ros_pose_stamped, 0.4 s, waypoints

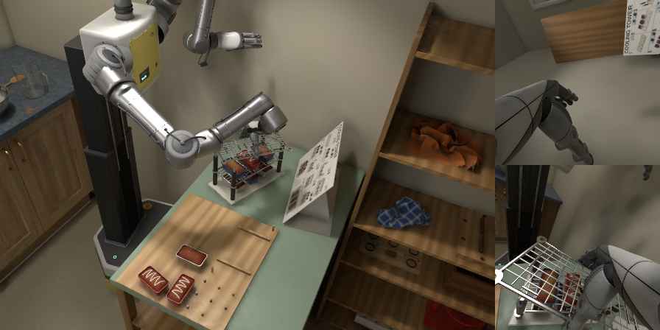R 571 -68 239, -10 -5 -99, -59 81 2, 104, tips 8 -14 130, 26 119 130, 7 120 131, -11 120 127. L 456 231 515, 31 88 -37, -92 18 -35, 104, tips 9 10 133, 25 -112 135, 6 -113 135, -11 -113 131. Camera 836 -1297 1245, -16 74 -66, 96 27 7
right_pose: {position: {x: 0.5706, y: -0.0679, z: 0.2385}, orientation: {x: 0.311, y: -0.949, z: 0.008, w: 0.053}}
right_gripper: {position: 0.1037}
right_thumb: {thumb_x: 0.0085, thumb_y: -0.0136, thumb_z: 0.1300}
right_index: {index_x: 0.0255, index_y: 0.1191, index_z: 0.1304}
right_middle: {middle_x: 0.0067, middle_y: 0.1198, middle_z: 0.1307}
right_ring: {ring_x: -0.0110, ring_y: 0.1205, ring_z: 0.1274}
left_pose: {position: {x: 0.4565, y: 0.2307, z: 0.5151}, orientation: {x: -0.599, y: 0.570, z: 0.229, w: 0.514}}
left_gripper: {position: 0.1037}
left_thumb: {thumb_x: 0.0088, thumb_y: 0.0099, thumb_z: 0.1331}
left_index: {index_x: 0.0249, index_y: -0.1125, index_z: 0.1348}
left_middle: {middle_x: 0.0065, middle_y: -0.1125, middle_z: 0.1353}
left_ring: {ring_x: -0.0114, ring_y: -0.1133, ring_z: 0.1313}

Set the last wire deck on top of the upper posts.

right_pose: {position: {x: 0.5600, y: -0.0300, z: 0.2385}, orientation: {x: 0.444, y: -0.895, z: 0.016, w: 0.050}}
right_gripper: {position: 0.1023}
right_thumb: {thumb_x: 0.0074, thumb_y: 0.0042, thumb_z: 0.1330}
right_index: {index_x: 0.0241, index_y: 0.1079, index_z: 0.1338}
right_middle: {middle_x: 0.0063, middle_y: 0.1142, middle_z: 0.1317}
right_ring: {ring_x: -0.0110, ring_y: 0.1190, ring_z: 0.1278}
left_pose: {position: {x: 0.4561, y: 0.2305, z: 0.5153}, orientation: {x: -0.599, y: 0.570, z: 0.229, w: 0.514}}
